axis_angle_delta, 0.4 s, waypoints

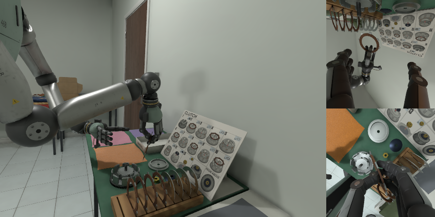R 564 -71 201, 12 12 -99, 71 -70 0, 0, tips 0 -1 143, 23 0 144, 0 10 148, -23 -1 144. L 470 96 175, 71 -70 0, 70 71 -1, 126, tips 0 76 145, 23 -74 147, 0 -74 147, -23 -74 147. Base. Camera 296 -658 458, 46 86 -19, 89 -46 7

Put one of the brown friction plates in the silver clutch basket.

right position: 0.0 0.0 0.0; rotation: -0.14 -0.37 0.92 0.7; gripper: 0.1; thumb: 0.0 1.5 -0.8; index: 0.0 -0.4 -0.2; middle: 0.0 -1.6 -0.7; ring: 0.0 -0.3 -0.1
left position: 0.0 -0.7 0.1; rotation: -0.20 0.64 0.74 1.7; thumb: 0.0 0.0 0.0
base: 0.0 0.0 0.1
